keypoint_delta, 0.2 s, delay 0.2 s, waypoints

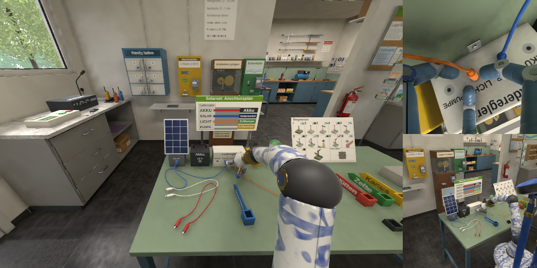R 199 521 647, -19 72 66, -54 -64 54, 28, tips 0 -24 133, 19 11 132, -17 9 131. Base. Camera 1328, 0 45 90, 100 0 0

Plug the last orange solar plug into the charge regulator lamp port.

R500500498503504497497497503t500498500i500501501m496505503 B500500500
